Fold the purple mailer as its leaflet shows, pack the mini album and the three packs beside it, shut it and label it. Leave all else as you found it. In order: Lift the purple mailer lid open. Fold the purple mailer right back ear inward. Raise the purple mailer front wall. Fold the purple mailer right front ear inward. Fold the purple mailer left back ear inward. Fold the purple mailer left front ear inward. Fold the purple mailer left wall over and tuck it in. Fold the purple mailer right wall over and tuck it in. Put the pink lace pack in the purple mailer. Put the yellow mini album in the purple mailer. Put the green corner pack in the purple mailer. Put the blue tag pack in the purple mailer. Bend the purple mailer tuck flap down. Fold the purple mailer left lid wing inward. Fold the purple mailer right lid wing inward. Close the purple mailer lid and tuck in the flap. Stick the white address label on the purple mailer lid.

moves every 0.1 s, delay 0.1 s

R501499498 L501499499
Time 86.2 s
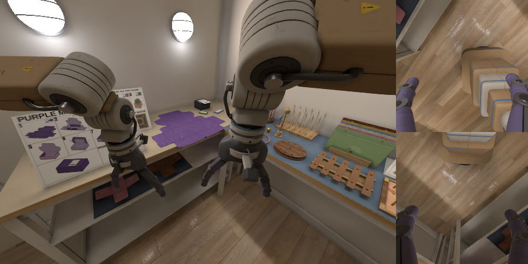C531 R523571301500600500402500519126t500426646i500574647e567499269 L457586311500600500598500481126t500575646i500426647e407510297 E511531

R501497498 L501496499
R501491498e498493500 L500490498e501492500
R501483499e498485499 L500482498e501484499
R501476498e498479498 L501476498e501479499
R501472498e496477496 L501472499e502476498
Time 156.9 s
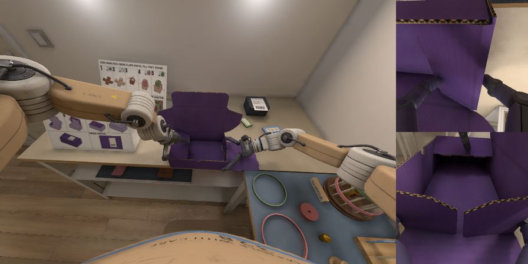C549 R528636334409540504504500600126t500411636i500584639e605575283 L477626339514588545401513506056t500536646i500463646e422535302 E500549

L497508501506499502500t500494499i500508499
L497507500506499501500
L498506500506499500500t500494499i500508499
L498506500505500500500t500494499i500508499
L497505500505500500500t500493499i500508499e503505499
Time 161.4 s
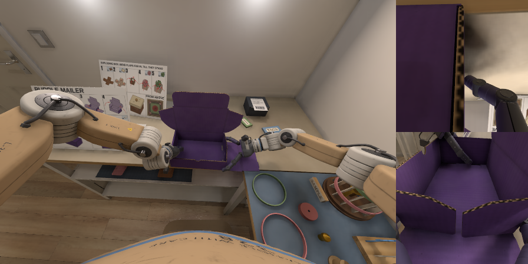C549 R529636335409540504504500600126t500409635i500583639e605575284 L472636342507573568400503507006t500511645i500488645e423549302 E500549

hold
hold
Li500503499
Lt500499500i500501500
Lt500501500i500499500
Lt500503500i500497500
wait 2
L500509500
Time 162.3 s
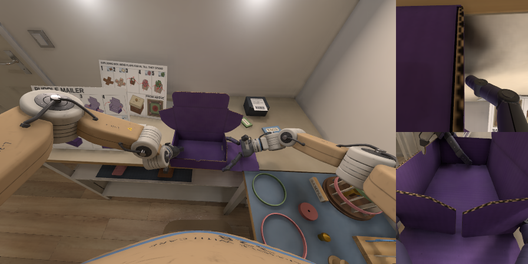C549 R529636335409540504504500600126t500409635i500583639e605575284 L472637342507573568400504507013t500513645i500484646e423549302 E500549

L501498499
L501485498507497503500
L501472498508497503500i500502499
L500464496506497503500e514493503
L500462496504498502500e520477503
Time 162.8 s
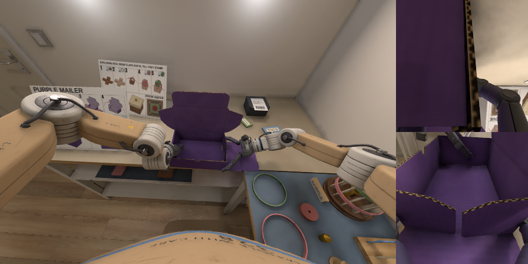C549 R528636334409540504504500600126t500409635i500583639e605575283 L473627340504569572400501505015t500514645i500483646e425549301 E500549

L499464497503498502500i500503499e521469503
L493475498e511474501
Re499499502 L489489498501499502500t500501500i500502500e502484501
L489501499t500502500i500499501e499493499
L493506500t500503501i500498502e499498500
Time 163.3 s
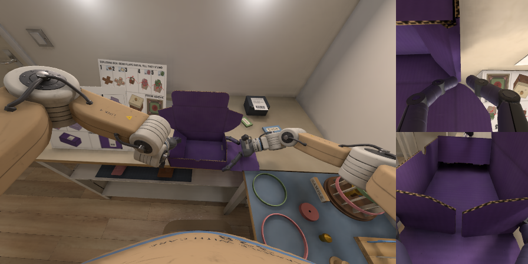C549 R528636334409540504504500600126t500409635i500583639e605575283 L469617340501568574400498503013t500515645i500486645e429538302 E500549

L496506499i500497502e499501500
Li500497502
hold
Rt500512506 Li500497502
Li500496502
L497506498i500496503
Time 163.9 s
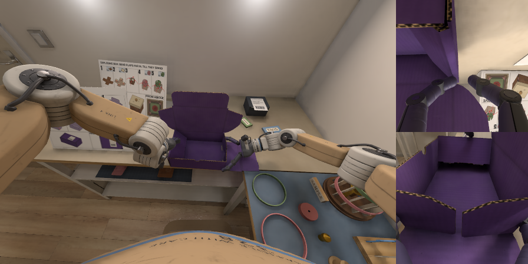C549 R528636335409540504504500600126t500409635i500583639e605575283 L469618341502567574400499504016t500517646i500485645e429537303 E500549

L498508499
Li500495503
L497508498
L497508498i500493504
L497509498
